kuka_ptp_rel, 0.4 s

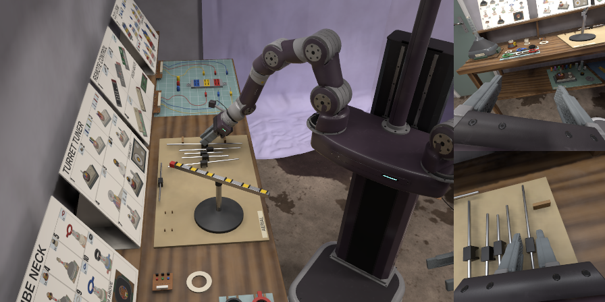R joints 92 21 81 57 117 32 27, 148 -644 47, 45 -55 -70, -78 -63 -1, 26. L joints 68 63 15 114 -112 -73 147, 313 293 114, 67 -71 -22, -73 -58 -35, 94. Torso joints 700. Base. Camera 1255 293 1075, -64 -48 -60, -60 80 1

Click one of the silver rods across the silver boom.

R: PTP_REL {A1 -0.15, A2 1.01, A3 -0.21, A4 -0.80, A5 0.17, A6 -0.05, A7 -0.04}
